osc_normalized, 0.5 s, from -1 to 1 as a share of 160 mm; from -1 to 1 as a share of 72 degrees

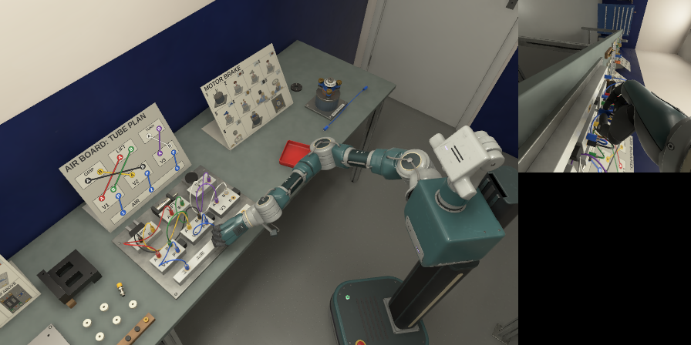R 708 -165 892, 71 -43 -56, 55 83 7, 2, tips 17 33 108, 18 56 109, 7 45 63, -10 43 56, -22 42 51. Base. Camera 638 520 2100, -8 -61 -79, -99 12 0

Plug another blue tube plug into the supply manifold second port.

[0.003, 0.005, -0.082, 0.007, -0.007, 0.000, 1.00, 0.000, 0.000, 0.000, 0.000, 0.000, 0.000, 0.000, 0.000, 0.000, 0.000, 0.000, 0.000, 0.000, 0.000, 0.000, 0.000, 0.000, 0.000]
